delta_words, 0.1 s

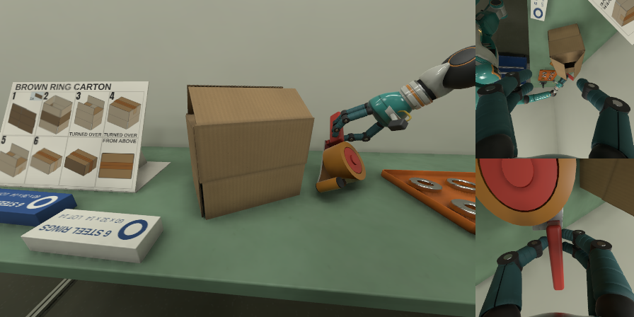R 303 110 462, -53 66 53, -79 -61 -2, 15, tips 0 -16 144, 12 16 146, -12 16 146. L -285 -167 213, 65 74 19, -14 -13 98, 70, tips 0 44 145, 12 -43 147, -12 -43 146. Base. Head -8 22. Camera 233, 0 38 93, 100 0 0

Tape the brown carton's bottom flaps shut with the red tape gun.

R right 18 up 10 away 21 tipaway 7 cw 3 tipleft 4 close 15t500531482i500475488m500475488 L right 0 open 1t500500500i500500500m500500500
